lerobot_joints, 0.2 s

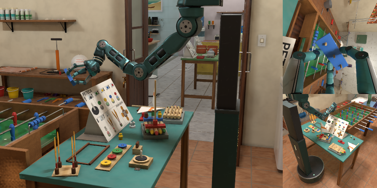R joints 9 41 84 38 -112 -3, 690 60 337, 75 50 -44, 61 -24 76, 44, tips 0 -27 150, 33 19 153, -22 13 151. Torso joints 793. Base. Camera -168 1637 668, 28 -93 -23, -96 -29 -1
{"j1.pos": 8.7, "j2.pos": 40.8, "j3.pos": 83.6, "j4.pos": 37.6, "j5.pos": -112.4, "j6.pos": -3.2, "grip.pos": 30, "thumb_x.pos": 0.0, "thumb_y.pos": -27.5, "thumb_z.pos": 150.3, "index_x.pos": 33.1, "index_y.pos": 19.1, "index_z.pos": 152.9, "middle_x.pos": -21.7, "middle_y.pos": 12.5, "middle_z.pos": 150.5, "t1.pos": 793.0, "forward.pos": 0.0, "left.pos": 0.0, "turn_left.pos": 0.0}

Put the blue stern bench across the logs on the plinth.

{"j1.pos": 14.4, "j2.pos": 41.3, "j3.pos": 85.2, "j4.pos": 35.0, "j5.pos": -112.8, "j6.pos": -15.2, "grip.pos": 20, "thumb_x.pos": 0.0, "thumb_y.pos": -22.7, "thumb_z.pos": 148.6, "index_x.pos": 15.2, "index_y.pos": 8.6, "index_z.pos": 147.0, "middle_x.pos": -13.8, "middle_y.pos": 7.5, "middle_z.pos": 147.0, "t1.pos": 793.0, "forward.pos": 0.0, "left.pos": 0.0, "turn_left.pos": 0.0}
